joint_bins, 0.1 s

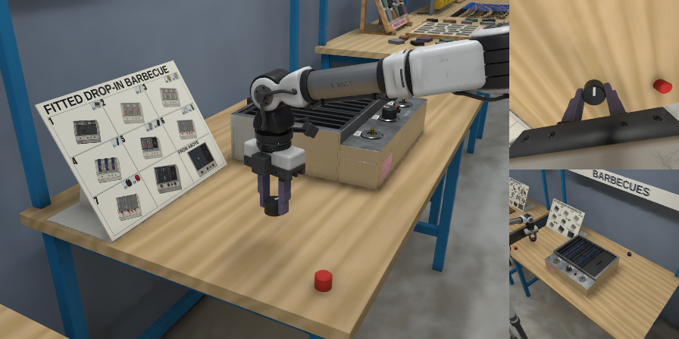R joints -78 91 104 82 87 76 101, 699 360 80, 0 0 -100, -97 24 0, 36. Torso joints 671. Base. Camera 312 1115 543, 45 -79 -42, -87 -49 -2

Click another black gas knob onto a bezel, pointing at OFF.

127 132 127 143 127 129 90 62 128 128 128 128
